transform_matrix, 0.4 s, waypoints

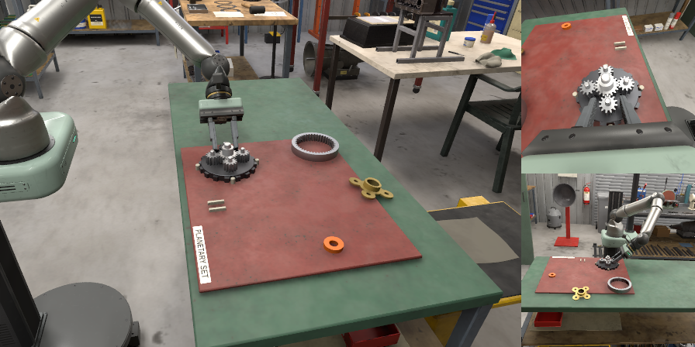R 532 -60 49, -1 -74 -67, -100 1 -1, 42. Camera 401 -926 525, 21 82 -54, 97 -23 4
matrix: -0.015 -1.000 -0.005 0.532 -0.668 0.014 -0.744 -0.060 0.744 -0.008 -0.668 0.049; gripper: 0.042

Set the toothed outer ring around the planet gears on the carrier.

matrix: -0.016 -1.000 -0.005 0.532 -0.668 0.015 -0.744 -0.060 0.744 -0.009 -0.668 0.062; gripper: 0.039
